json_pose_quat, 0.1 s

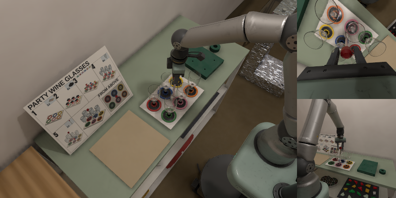R 533 34 188, 0 0 -100, -65 76 0, 40. Camera 232 568 976, 35 -40 -85, -76 -65 -1
{"arm": {"position": [0.533, 0.034, 0.188], "rotation": [0.001, -0.344, 0.939, 0.000], "gripper": 0.040}}

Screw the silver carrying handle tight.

{"arm": {"position": [0.533, 0.033, 0.188], "rotation": [0.001, -0.473, 0.881, 0.000]}}
